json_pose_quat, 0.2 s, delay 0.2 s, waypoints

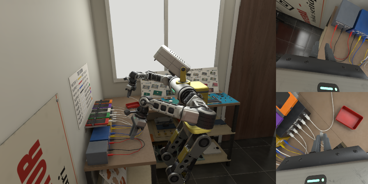R 444 -271 192, 29 -18 -94, -52 -85 0, 11. L 447 370 205, 43 6 -90, 14 -99 0, 21. Base. Camera 448 1152 740, -6 -94 -34, -99 8 -6
{"right": {"position": [0.444, -0.271, 0.192], "rotation": [0.048, 0.949, -0.266, 0.164], "gripper": 0.011}, "left": {"position": [0.447, 0.370, 0.205], "rotation": [0.014, -0.973, -0.069, -0.221], "gripper": 0.021}, "base": [0.000, 0.000, 0.000]}

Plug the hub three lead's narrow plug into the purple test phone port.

{"right": {"position": [0.489, -0.214, 0.182], "rotation": [0.020, 0.977, -0.122, 0.173], "gripper": 0.000}, "left": {"position": [0.448, 0.370, 0.206]}, "base": [0.000, 0.000, 0.001]}
